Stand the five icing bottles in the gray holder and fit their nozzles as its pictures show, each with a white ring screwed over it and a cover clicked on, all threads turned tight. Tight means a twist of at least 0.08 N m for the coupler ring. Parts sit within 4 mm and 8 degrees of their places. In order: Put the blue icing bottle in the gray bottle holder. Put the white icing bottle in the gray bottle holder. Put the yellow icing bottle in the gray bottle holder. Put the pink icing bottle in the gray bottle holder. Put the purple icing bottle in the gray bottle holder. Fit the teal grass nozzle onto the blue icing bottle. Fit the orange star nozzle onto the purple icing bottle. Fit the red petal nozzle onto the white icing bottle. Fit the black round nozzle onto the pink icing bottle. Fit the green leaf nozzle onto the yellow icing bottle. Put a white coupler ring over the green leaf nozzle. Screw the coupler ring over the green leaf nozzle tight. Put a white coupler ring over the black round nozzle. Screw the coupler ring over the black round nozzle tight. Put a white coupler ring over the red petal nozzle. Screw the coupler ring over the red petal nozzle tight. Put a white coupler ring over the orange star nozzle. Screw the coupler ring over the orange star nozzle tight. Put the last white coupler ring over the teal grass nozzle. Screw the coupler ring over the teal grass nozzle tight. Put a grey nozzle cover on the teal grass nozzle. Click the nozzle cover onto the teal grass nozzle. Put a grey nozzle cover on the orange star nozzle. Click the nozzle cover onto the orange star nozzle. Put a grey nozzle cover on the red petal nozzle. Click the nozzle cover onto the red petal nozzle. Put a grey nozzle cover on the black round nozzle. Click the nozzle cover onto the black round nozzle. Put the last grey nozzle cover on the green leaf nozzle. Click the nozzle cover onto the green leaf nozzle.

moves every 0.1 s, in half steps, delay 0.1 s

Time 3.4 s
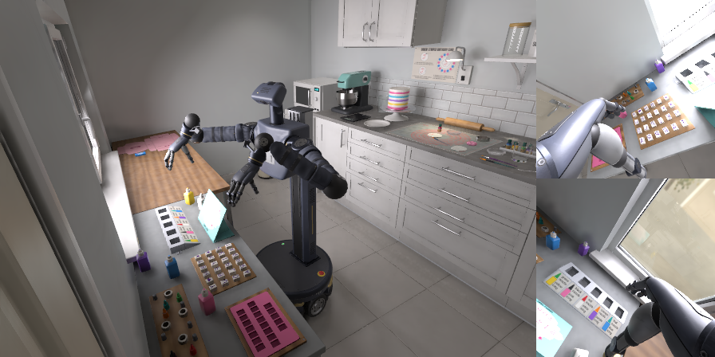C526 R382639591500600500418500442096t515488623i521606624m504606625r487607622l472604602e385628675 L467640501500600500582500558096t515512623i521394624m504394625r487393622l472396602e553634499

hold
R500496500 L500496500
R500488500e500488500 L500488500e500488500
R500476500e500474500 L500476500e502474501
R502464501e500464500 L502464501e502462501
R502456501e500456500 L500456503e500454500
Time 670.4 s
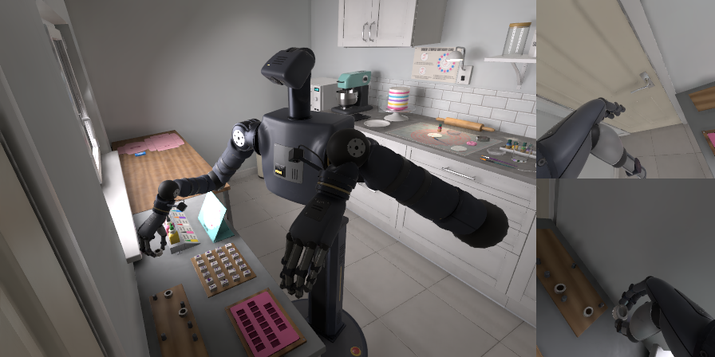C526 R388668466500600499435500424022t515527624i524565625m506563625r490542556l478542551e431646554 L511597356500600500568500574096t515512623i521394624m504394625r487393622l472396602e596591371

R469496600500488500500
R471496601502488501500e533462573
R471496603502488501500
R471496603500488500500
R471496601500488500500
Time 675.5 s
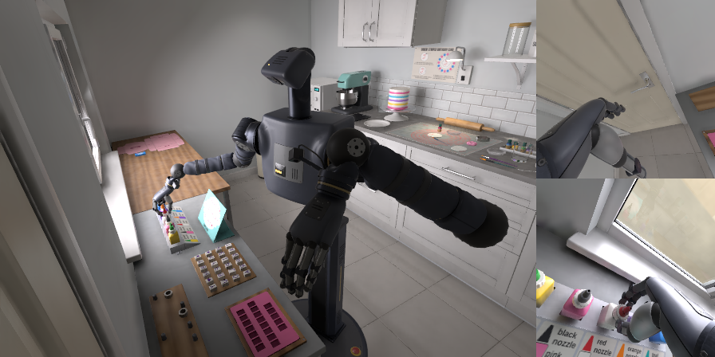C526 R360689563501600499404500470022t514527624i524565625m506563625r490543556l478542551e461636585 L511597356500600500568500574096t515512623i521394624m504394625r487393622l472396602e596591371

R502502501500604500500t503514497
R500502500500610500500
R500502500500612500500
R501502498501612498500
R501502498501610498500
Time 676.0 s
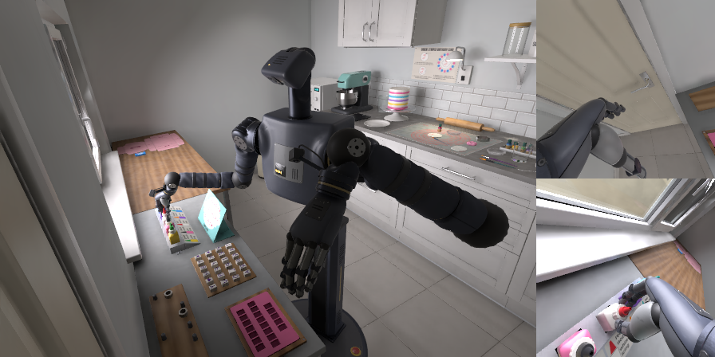C526 R360689563499600499427500568022t514526624i524564625m506563625r490543556l478542551e457653563 L511597356500600500568500574096t515512623i521394624m504394625r487393622l472396602e596591371

R501502498501610498500e416506411
R501502498501610498500
R498502499501604498500
R498502499501594498500
R499502497501562498500
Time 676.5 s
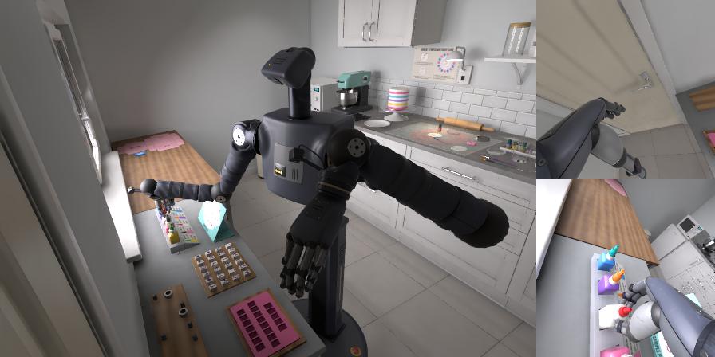C526 R360689563499600499520501598022t514526624i524564625m506563625r490543556l478542551e435654540 L511597355500600500568500574096t515512623i521394624m504394625r487393622l472396602e596591371

R501502498501524498500
hold
R500500500500502500500
hold
hold
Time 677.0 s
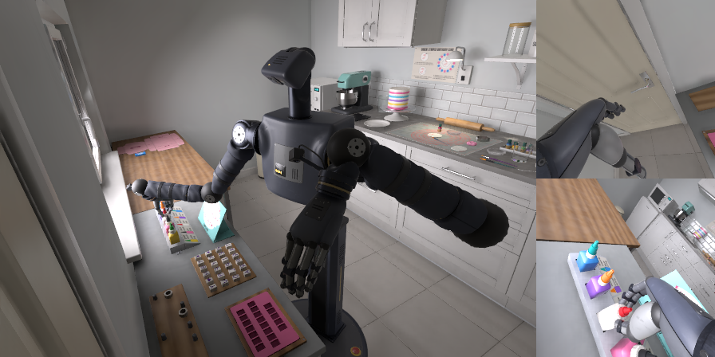C526 R360689563500600500546500589022t515526624i524565625m506563625r490543556l478542551e429651534 L511597356500600500568500574096t515512623i521394624m504394625r487393622l472396602e596591371

R497502501500498500500t502513497i499493498m500495498
R497502501500496500500t501505499i499497499m500498499
R500502500500492500500t500499500i500501500m500501500
R498502499500482500500t500498500i500502500m500502500
R497502501500450500500t500497500i500503500m500503500e541520535
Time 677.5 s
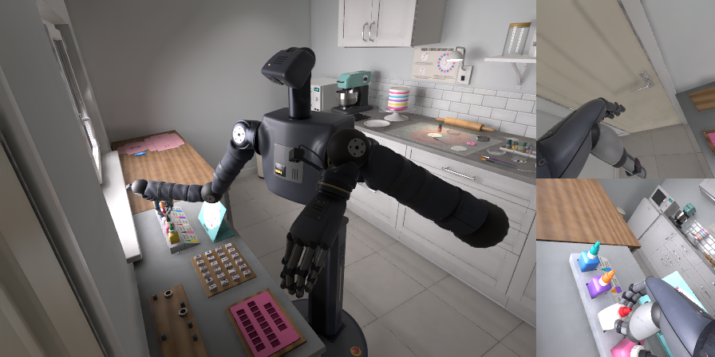C526 R360689563500600500543500590024t515525625i523565625m506564625r490543556l478542551e429652535 L511597356500600500568500574096t515512623i521394624m504394625r487393622l472396602e596591371

R499502502500416500500t500496500i500504500m500504500
R502500501500398500500t500496500i500505500m500507500r500499502l501498502
R504498502499392502500t500498500r500498506l500499502e588510584
R502500501499390502500r500499505l500499504
R500500500500392500500t500501500m500501500r500499503l500499503
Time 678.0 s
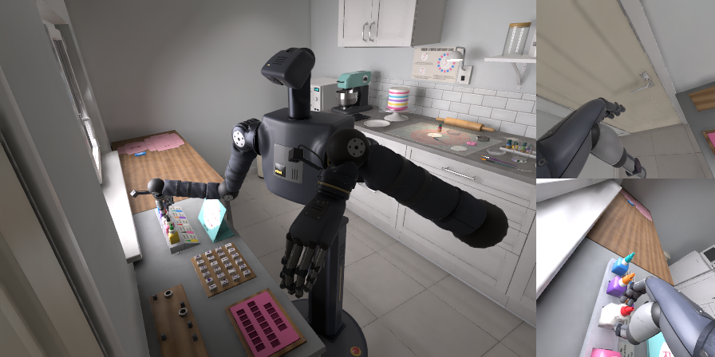C526 R360690563500600500468500595035t515521625i524571625m506571625r490542558l478541552e447657551 L511597356500600500568500574096t515512623i521394624m504394625r487393622l472396602e596591371

R499500502500392500500r500500502l501498504e563464595
R499498502497392501500r500500502l501498503
R499498502497394501500r500500502l501499503
R498498504499398502500r500500502
R498498504497404501500r500500502l500500502
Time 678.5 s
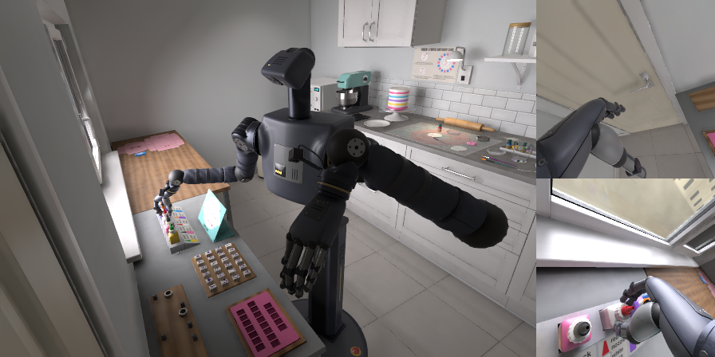C526 R360690563501600500402501520035t515522625i524572625m506572625r490541563l479539557e462645576 L511597356500600500568500574096t515512623i521394624m504394625r487393622l472396602e596591371

R498498504497412501500
R497498503497418501500r500499501
R497500503498418499500r500499501e455472504
R497498503499416502500
R496498500499410502500
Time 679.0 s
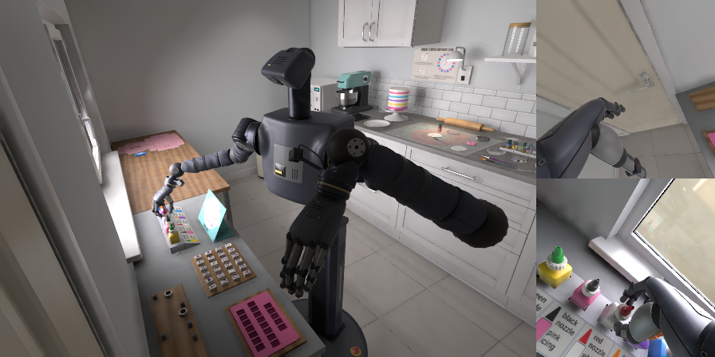C526 R360690563501600500420501440035t515522625i524572625m506572625r490540566l478539559e455629588 L511597356500600500568500574096t515512623i521394624m504394625r487393622l472396602e596591371

R498500499500404500500
R498498499500430500500
R498496499499470502500
R502498501
hold
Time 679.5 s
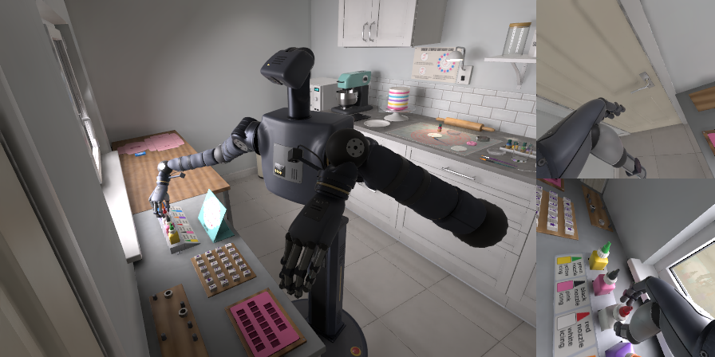C526 R359690563500600500474500403035t515522625i524572625m506572625r490540566l478539559e439626583 L510597355500600500568500574096t515512623i521394624m504394625r487393622l472396602e596591372

hold
hold
hold
R497502501
R500502500
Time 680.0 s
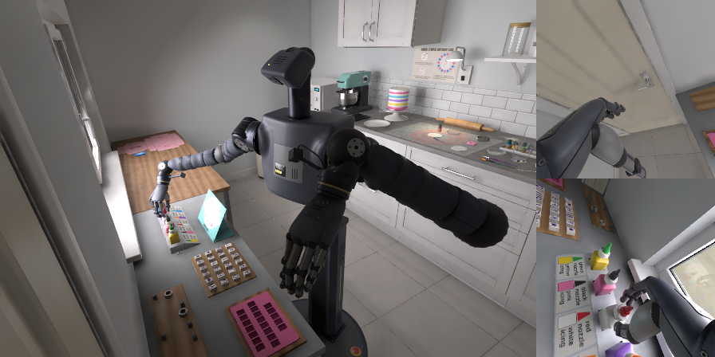C526 R360690563499600500474500403035t515522625i524572625m506572625r490540566l478539559e439626583 L511597356500600500568500574096t515512623i521394624m504394625r487393622l472396602e596591372

hold
hold
hold
R499500502500502500500t500506500i500495500m500495500
hold
R502500501500504500500i500495500m500495500
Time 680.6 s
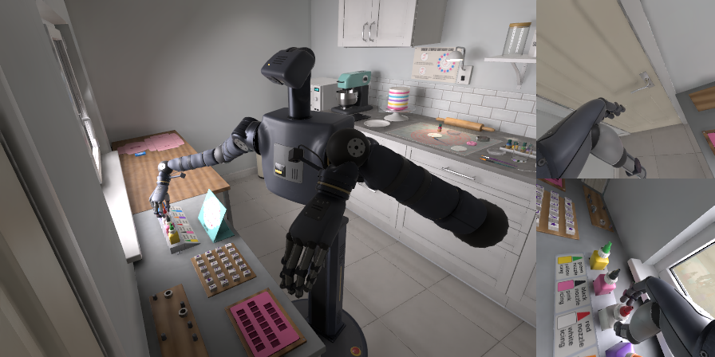C526 R360690563499600500473500404033t515523625i524571625m506571625r490540566l478539559e439626583 L511597356500600500568500574096t515512623i521394624m504394625r487393622l472396602e596591371

R503500499501506498500t500501500i500499500m500499500
R500500500501510498500t501513496i499494498m500495498r500500499l501501499
R500500500500520500500t503524492i498488497m500490496r500500497l501501497
R500500500500552500500t504528490i498486496m500488495
R502500501500582500500t504525491r500500497
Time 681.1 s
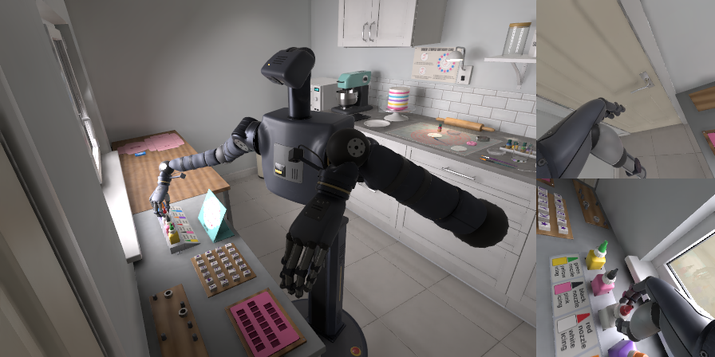C526 R360690563500600500466500406023t514528624i524567625m506566625r490540565l479539559e442627584 L511597356500600500568500574096t515512623i521394624m504394625r487393622l472396602e596591372

R503500499499592502500i498485496m499488496r500500497l500500498e578538506
R501500498499590502500t503524492i499486496m499489496l500500498e569558482
R500500500500588500500t503522492i499487496m499490496r500500497l500501498e552554475
R498500499500590500500t503519494i499489497m500492497r500501497l501501498
R499500497500594500500t503517495i498491497m500493497l500501498e523558451
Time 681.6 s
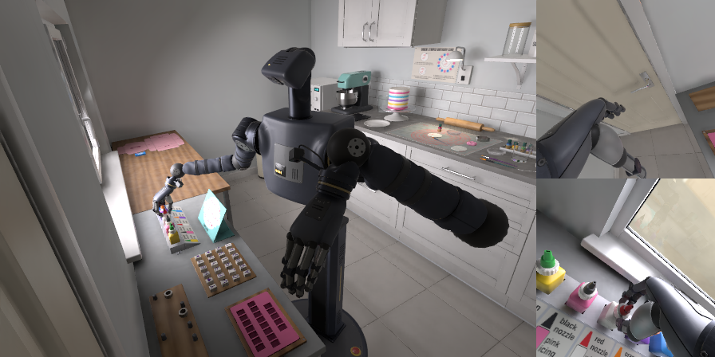C526 R360690563500600500407500463021t514529624i524566625m506565625r490540561l479540555e460637583 L511597356500600500568500574096t515512623i521394624m504394625r487393622l472396602e596591371

R501500498500600500500t503515496i498492498m500494498r500501497l500501498
R498500499501606498500t503513496m500495498l500501498
R498500499501610498500i499493498r500501498
R499500497503610499500
R499500497503610499500i499492498r500501499
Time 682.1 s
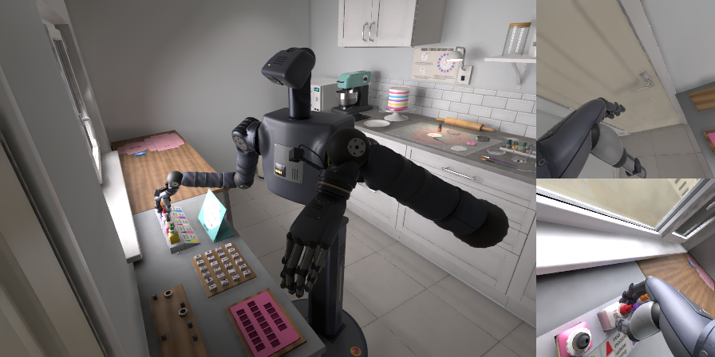C526 R360690563500600499416500555022t515529624i524567625m506565625r490541557l478542551e460654564 L511597356500600500568500574096t515512623i521394624m504394625r487393622l472396602e596591371

R498500499501610498500t503517496i498491498m500493498r500502499
R498500499499610497500t503519494i498490497e411496413
R499500497501608498500i498489497m500492497
R499500497502604496500t503518495
R501500498499592497500t503517495i499490497m500493497
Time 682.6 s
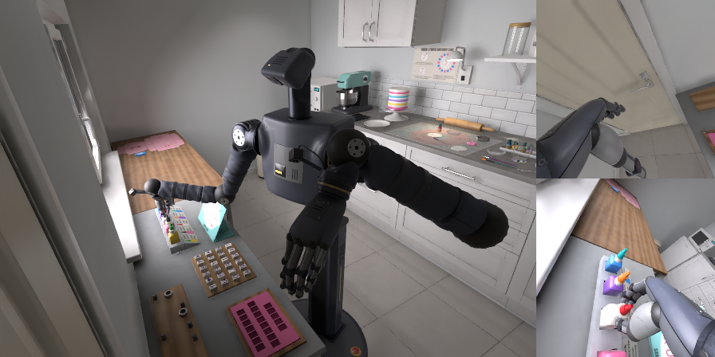C526 R360690563499600499495501600022t515529624i523567625m506565625r490543556l478542551e439657539 L511597355500600500568500574096t515512623i521394624m504394625r487393622l472396602e596591371

R501500498499554497500t503516495
Rt502510497i499493498m500497499
hold
Ri499494499
Rt502512497
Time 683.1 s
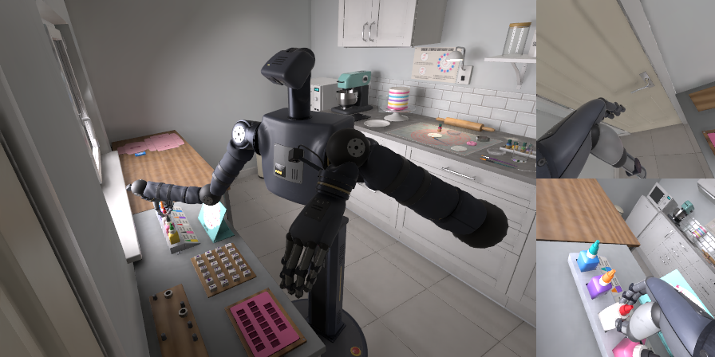C526 R360690563500600500547500589023t515528624i524567625m506565625r490543556l478542551e428652531 L511597356500600500568500574096t515512623i521394624m504394625r487393622l472396602e596591371

Rt502513497i499493498m500495498
R500498500i499492498
hold
hold
Re500498509
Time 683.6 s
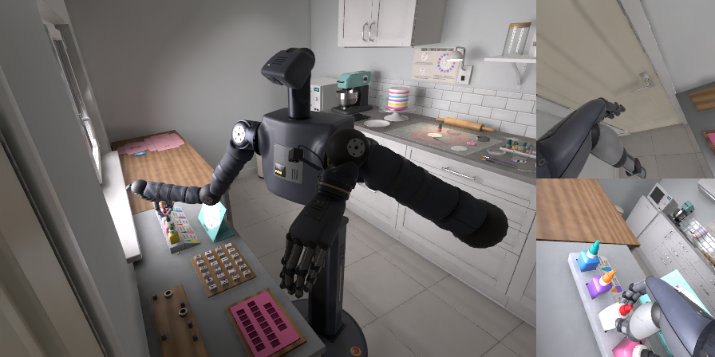C526 R360690563500600500546500589022t515528624i524567625m507565625r490543556l478542551e428651531 L511597356500600500568500574096t515512623i521394624m504394625r487393622l472396602e596591371

Re501498518
Rt502511497i499493498m499496499
hold
hold
hold
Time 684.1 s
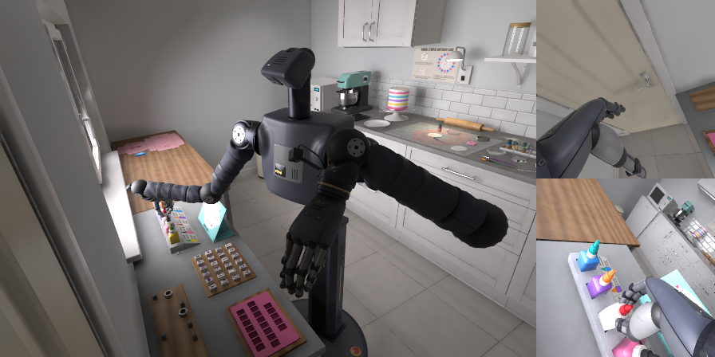C526 R360690563500600500546500589023t515528624i524567625m506565625r490543556l478542551e428651533 L511597356500600500568500574096t515512623i521394624m504394625r487393622l472396602e596591371

Rt501505499i499497499m500498499
R500498500500498500500t501500500i500500501m501500500
R502498501500492500500t500498500i500501500m500502500e508502512
R502498501500482500500t500497500i500503500m500503500
R499500502500448500500t500497500i500504499m500504500
R500500500500414500500t500497500m500504500
R504500502500398500500i500502500
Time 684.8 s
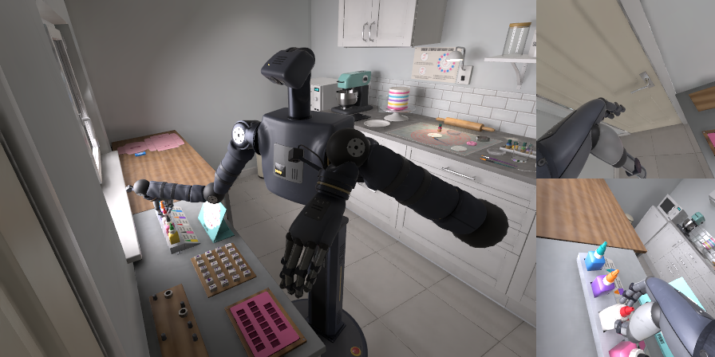C526 R360690563500600500535500594028t515525624i524569626m506568625r490543556l478542551e433653537 L511597356500600500568500574096t515512623i521394624m504394625r487393622l472396602e596591371

R504500502499394502500e590512585
R502500501499392502500t500499500r500498504l500499501
R500500500500390500500t500499500l500498505
R500500500498392499500m500501500r500498507l500499504
R499500502497392501500t500499500r500500504l500499503e551450599
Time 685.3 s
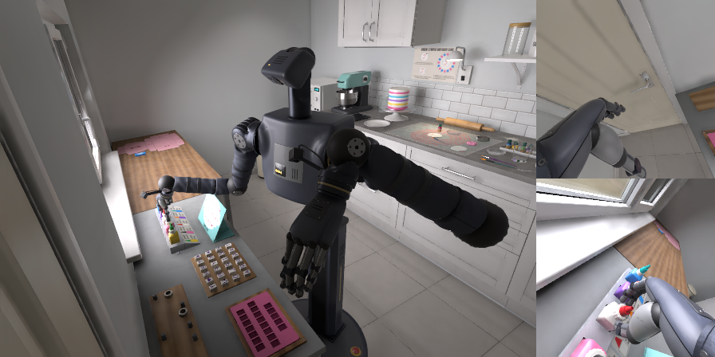C526 R360690563501600501432500574034t515523624i524572625m506571625r490542559l478541553e455655559 L511597356500600500568500574096t515512623i521394624m504394625r487393622l472396602e596591371

R499498502497394501500r500500504l501498503
R498498504497398501500l501499504
R498498504497404501500
R498500504497412501500r500500502
R497500503497418501500
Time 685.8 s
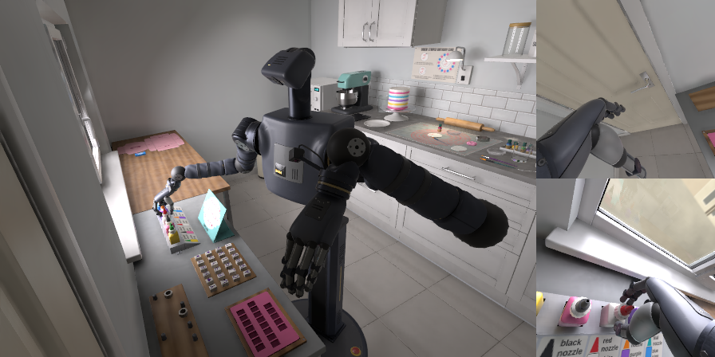C526 R361690563501600501401501483035t515522624i524572625m506572625r490541564l479539559e461638584 L511597356500600500568500574096t515512623i521394624m504394625r487393622l472396602e596591371

R497498503497418501500r500499501e456472507
R497498503499416502500
R496498500499410502500
R498500499500404500500
R498498499500430500500
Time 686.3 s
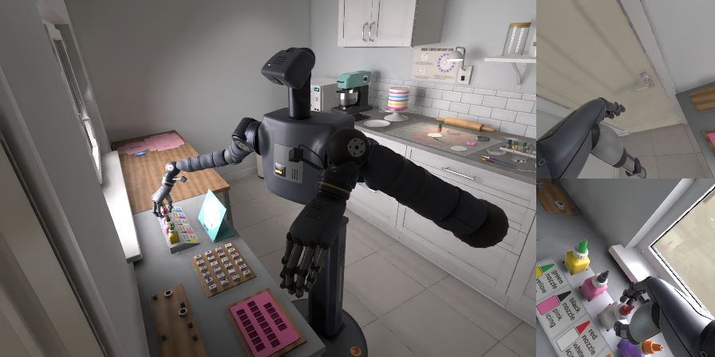C526 R360690563500600500445500417035t515522624i524572625m506572625r491540566l479539559e448629585 L511597356500600500568500574096t515512623i521394624m504394625r487393622l472396602e596591371

R497498501500470500500
R502498501500494500500
hold
R502500501t500501500i500498500m500499500
Rt500505500i500495500m500496500
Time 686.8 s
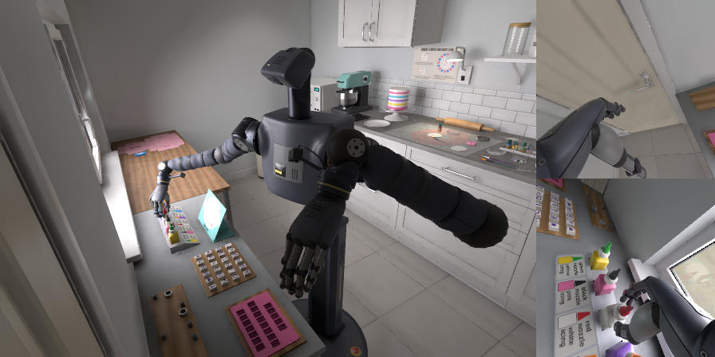C526 R360690563500600500474500404035t515522624i524572625m506572625r491540566l479539559e439626583 L511597356500600500568500574096t515512623i521394624m504394625r487393622l472396602e596591371

R500502500500502500500i500495500
R501502498500504500500t500504500i500494500m500496500
R503500499500504500500t500504500m500496500
R502498501500508500500t501506499i499496499m500498499
R500500500500516500500t502514496i499494498m500495498r500500497l500500498
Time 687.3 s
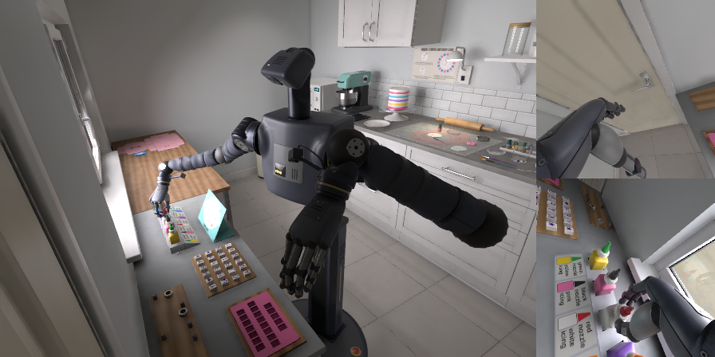C526 R360690563500600500471500404025t515526624i524566626m506567625r491540566l479539559e440627583 L511597356500600500568500574096t515512623i521394624m504394625r487393622l472396602e596591371

R500500500500542500500t502515496i499493498m500495498
R502500501500576500500t502515496i499492498m500494498l501500497
R503500499500592500500t502515496r500500497l501501497e578524516
R503500499499592502500t502516495i498491497m500493498e572550490
R500500500500592500500t502517494i498490497m500493497r499500497l500500498e559564469
